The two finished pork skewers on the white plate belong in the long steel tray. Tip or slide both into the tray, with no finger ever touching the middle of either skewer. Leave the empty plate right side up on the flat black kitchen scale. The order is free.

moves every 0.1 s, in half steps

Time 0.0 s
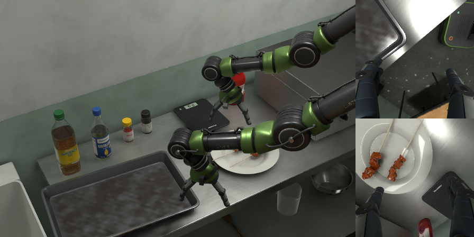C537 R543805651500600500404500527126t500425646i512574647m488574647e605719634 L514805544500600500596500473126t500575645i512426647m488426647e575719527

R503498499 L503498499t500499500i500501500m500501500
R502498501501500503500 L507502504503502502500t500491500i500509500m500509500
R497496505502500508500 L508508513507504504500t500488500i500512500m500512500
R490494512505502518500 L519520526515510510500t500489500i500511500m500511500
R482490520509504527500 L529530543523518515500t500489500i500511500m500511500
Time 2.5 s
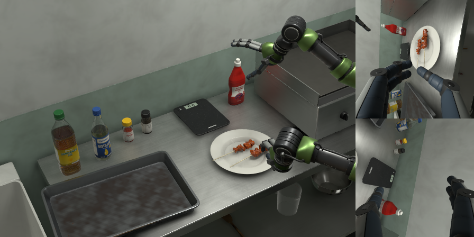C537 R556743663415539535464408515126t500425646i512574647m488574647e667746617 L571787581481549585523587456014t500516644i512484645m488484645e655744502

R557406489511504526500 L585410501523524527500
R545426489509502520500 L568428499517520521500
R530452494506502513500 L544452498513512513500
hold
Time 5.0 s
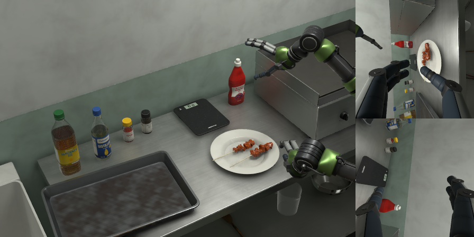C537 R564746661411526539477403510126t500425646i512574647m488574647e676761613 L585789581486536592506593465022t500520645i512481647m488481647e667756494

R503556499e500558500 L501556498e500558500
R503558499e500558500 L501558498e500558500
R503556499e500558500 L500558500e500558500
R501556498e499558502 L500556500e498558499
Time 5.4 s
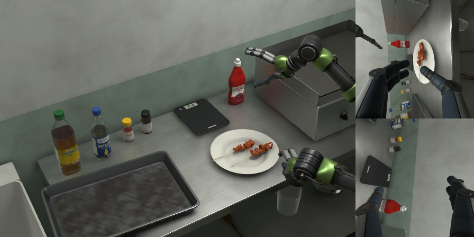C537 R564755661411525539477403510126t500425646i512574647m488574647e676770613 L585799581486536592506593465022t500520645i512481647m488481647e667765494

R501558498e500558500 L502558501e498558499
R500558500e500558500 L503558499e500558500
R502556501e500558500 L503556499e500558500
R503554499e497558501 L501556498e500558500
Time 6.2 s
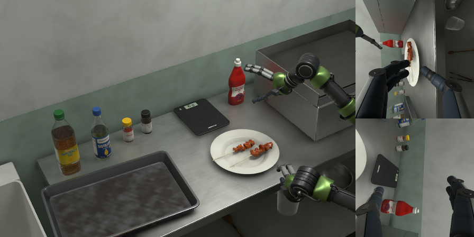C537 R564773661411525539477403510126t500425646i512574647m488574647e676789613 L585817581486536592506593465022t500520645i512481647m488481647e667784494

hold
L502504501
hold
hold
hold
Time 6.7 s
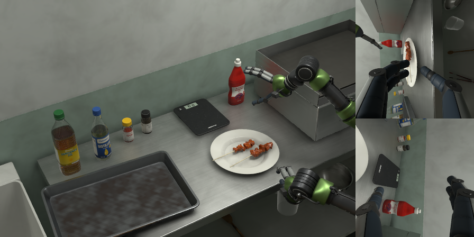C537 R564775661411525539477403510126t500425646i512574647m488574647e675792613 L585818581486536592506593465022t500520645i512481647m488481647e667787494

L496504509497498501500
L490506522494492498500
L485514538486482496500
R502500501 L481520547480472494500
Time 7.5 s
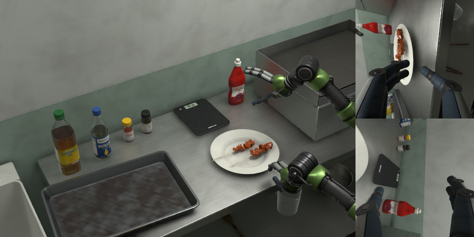C537 R564775661411526539477403510126t500425646i512574647m488574647e675792613 L579825593468552580520586453022t500520645i512481647m488481647e653790495

L471528562482474495500
L470522561489484495500
L469512559
L472506554
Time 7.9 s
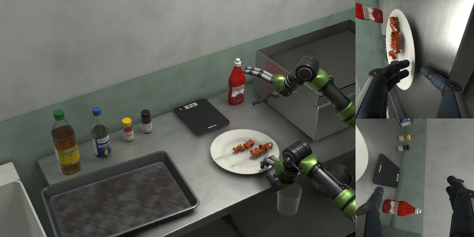C537 R564775662411526539477403510126t500425646i512574647m488574647e675792613 L574829602461559571528581449022t500520645i512481647m488481647e644792504

L475502550
L478500545
L481498537
L486498529
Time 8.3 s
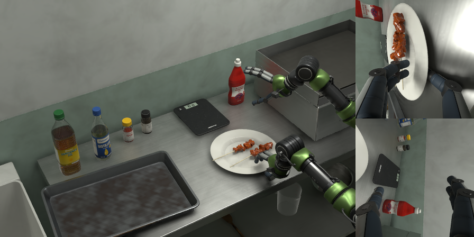C537 R564775662411526539477403510126t500425646i512574647m488574647e675792613 L570829610461559571529581449022t500520645i512481647m488481647e638792511

hold
hold
hold
L500500500
hold
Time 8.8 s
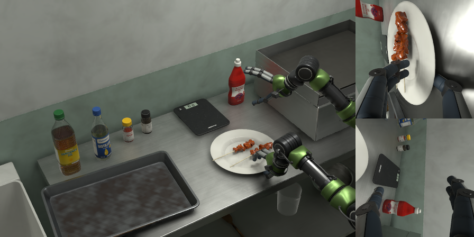C537 R564775662411525539477403510126t500425646i512574647m488574647e675792613 L569829612461559571529581449022t500520645i512481647m488481647e637792513

hold
Li500505500m500505500
hold
Li500505500m500505500
Li500506500m500506500
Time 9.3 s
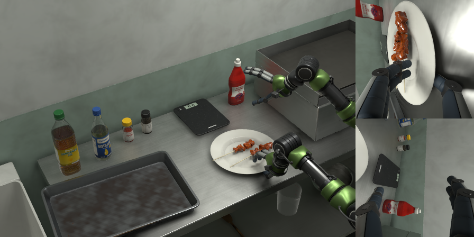C537 R564775662411526539477403510126t500425646i512574647m488574647e675792613 L569829612461559571529581449017t500520645i512486647m488486647e637792513

Li500505500m500505500
Li500506500m500506500
Li500506500m500506500
Li500506500m500506500
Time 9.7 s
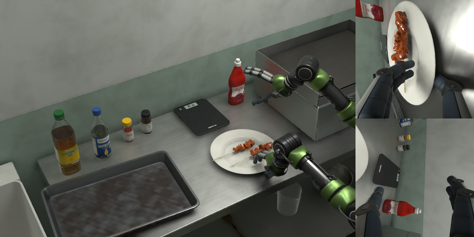C537 R564775662411526539477403510126t500425646i512574647m488574647e675792613 L569829612461559571529581449011t500520645i512492647m488492647e637792513

Lt500497499i500502499m500502499
Lt500486495i500508495m500508495
Lt500476488i500516490m500516490
Lt500470483i500521487m500521487
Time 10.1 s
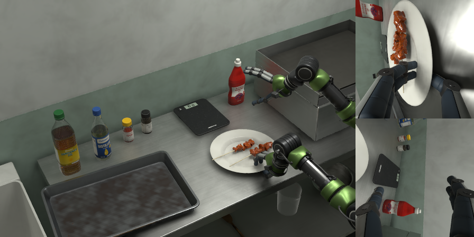C537 R564775662411526539477403510126t500425646i512574647m488574647e675792613 L569830612461559571529581449000t500514643i512498644m488498644e637792513

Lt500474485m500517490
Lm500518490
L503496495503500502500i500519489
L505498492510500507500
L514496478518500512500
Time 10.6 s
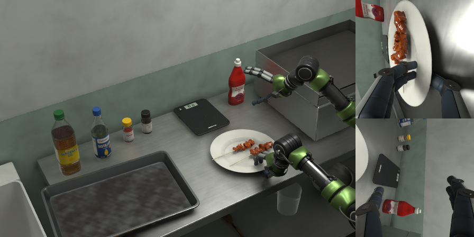C537 R564775662411526539477403510126t500425646i512574647m488574647e675792613 L569829612460557572528582450000t500513642i512498644m488499643e637792512

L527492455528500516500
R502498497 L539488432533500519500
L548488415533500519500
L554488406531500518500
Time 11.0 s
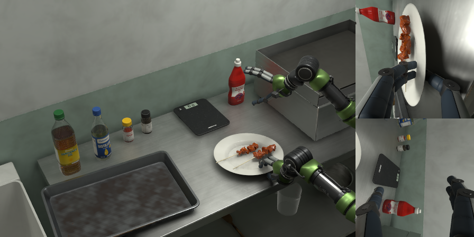C537 R564775662411525539477403510126t500425646i512574647m488574647e675792613 L573827604456542579520591463000t500512642i512497644m488498644e648791499

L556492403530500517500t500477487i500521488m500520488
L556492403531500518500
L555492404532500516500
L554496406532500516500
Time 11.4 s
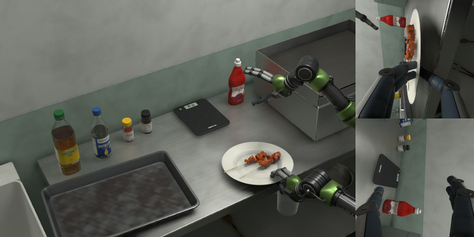C537 R564775661411526539477403510126t500425646i512574647m488574647e675792613 L582826589453524585512597479000t500512642i512498644m488498644e664785483

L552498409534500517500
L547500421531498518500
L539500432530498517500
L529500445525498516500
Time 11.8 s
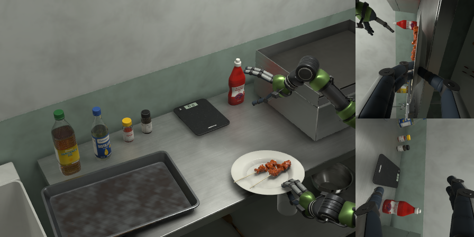C537 R564775661411525539477403510126t500425646i512574647m488574647e675792613 L590826577452505588503600496000t500512642i512498644m488498644e679777477

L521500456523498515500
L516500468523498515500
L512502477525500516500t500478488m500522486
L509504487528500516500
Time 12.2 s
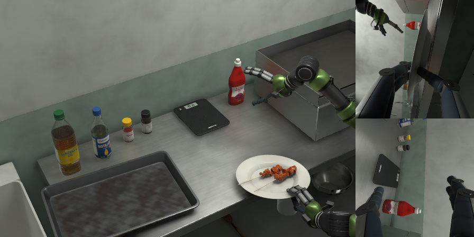C537 R564775661411526539477403510126t500425646i512574647m488574647e675792613 L593826571452490587496600509000t500512642i512497645m488496646e687774482

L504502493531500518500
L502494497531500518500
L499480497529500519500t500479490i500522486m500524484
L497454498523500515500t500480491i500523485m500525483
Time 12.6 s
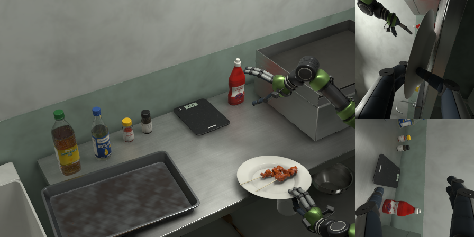C537 R564775661411526539477403510126t500425646i512574647m488574647e675792613 L593826569453473584487596523000t500510640i512496646m488495647e686776486

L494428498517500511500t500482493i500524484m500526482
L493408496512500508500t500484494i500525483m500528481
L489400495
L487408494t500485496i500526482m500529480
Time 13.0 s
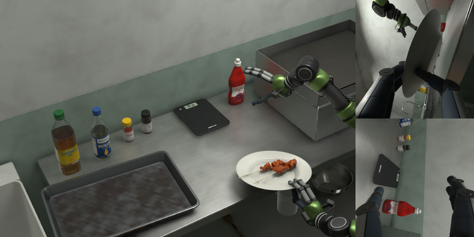C537 R564775661411525539477403510126t500425646i512574647m488574647e675792613 L592814569454467583483594529000t500509639i512495646m488494647e690774487

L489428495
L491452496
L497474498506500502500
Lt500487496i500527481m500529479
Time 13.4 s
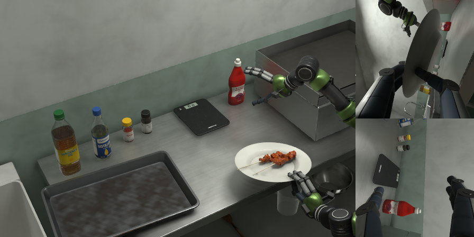C537 R564775661411525539477403510126t500425646i512574647m488574647e675792613 L591805568454466582483594529000t500509639i512495647m488494647e693773490

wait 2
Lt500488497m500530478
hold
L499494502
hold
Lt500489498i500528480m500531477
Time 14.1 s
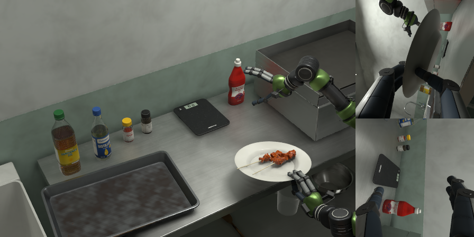C537 R564775661411525539477403510126t500425646i512574647m488574647e675792613 L591805568454466582484594530000t500509639i512495646m488494647e693773490

hold
hold
L486496503
L466496504505500503500t500490499i500528479m500531476
L433498504507500504500
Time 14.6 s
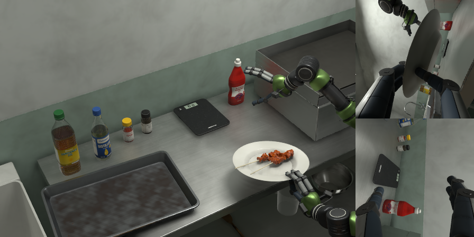C537 R564775661411525539477403510126t500425646i512574647m488574647e675792613 L588805569454466582484594530000t500509640i512495646m488494647e692774491

L402500503
L378500497509500504500
L364500488511500502500
L360500476512498500500i500529478m500532475
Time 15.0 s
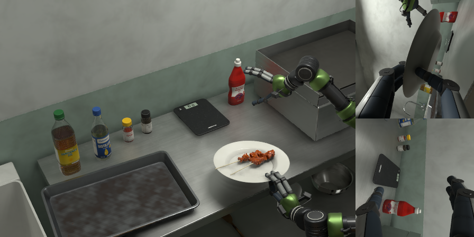C537 R564775662411526539477403510126t500425646i512574647m488574647e675792613 L569805568455463581483593533000t500509640i512496646m488494647e680782502

L361496465
L365494451510498499500
L370490440
L374488430508498498500
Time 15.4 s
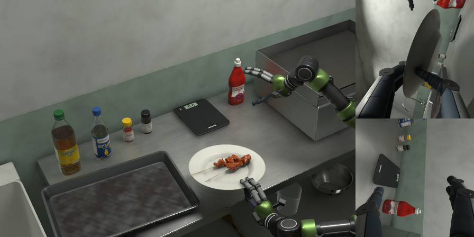C537 R564775661411526539477403510126t500425646i512574647m488574647e675792613 L547805560454461580484592535000t500509640i512496646m488494647e662789509

L378488423
L382488417506498499500
L386490412t500489498m500532474
L388490408503500499500
